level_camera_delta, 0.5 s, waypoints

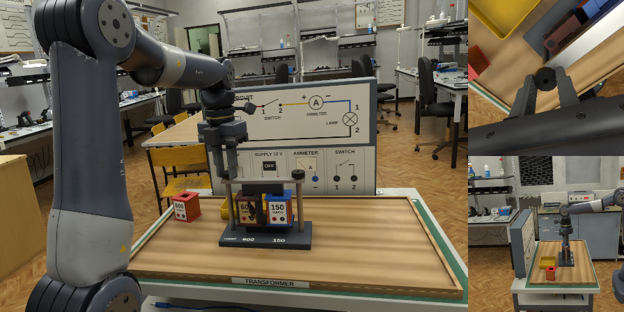R -43 257 772, 0 100 0, 78 0 -62, 27. Camera 1294, -3 27 96, 99 10 0

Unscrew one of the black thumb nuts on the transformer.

R501501500500519500515
